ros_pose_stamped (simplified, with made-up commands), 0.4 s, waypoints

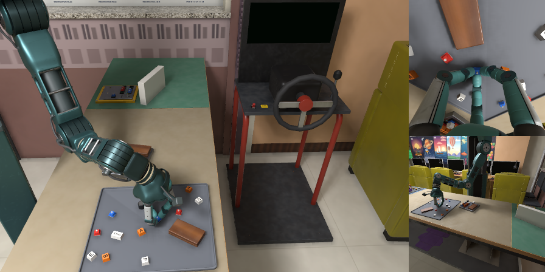R 181 -430 821, 0 0 -100, -95 31 0, 7, tips 0 -14 152, 13 8 152, -6 3 151. Base. Camera -61 -949 1495, 50 64 -58, 79 -62 1
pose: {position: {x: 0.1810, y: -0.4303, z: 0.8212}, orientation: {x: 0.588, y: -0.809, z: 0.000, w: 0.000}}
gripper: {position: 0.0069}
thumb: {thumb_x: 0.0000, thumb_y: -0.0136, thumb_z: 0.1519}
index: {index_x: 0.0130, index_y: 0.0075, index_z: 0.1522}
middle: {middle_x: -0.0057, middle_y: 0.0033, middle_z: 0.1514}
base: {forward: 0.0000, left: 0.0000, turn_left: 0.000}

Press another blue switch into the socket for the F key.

pose: {position: {x: 0.1810, y: -0.4302, z: 0.8309}, orientation: {x: 0.589, y: -0.808, z: 0.000, w: 0.000}}
gripper: {position: 0.0000}
thumb: {thumb_x: 0.0000, thumb_y: -0.0103, thumb_z: 0.1508}
index: {index_x: 0.0088, index_y: 0.0045, index_z: 0.1499}
middle: {middle_x: -0.0031, middle_y: 0.0021, middle_z: 0.1499}
base: {forward: 0.0010, left: 0.0000, turn_left: 0.000}
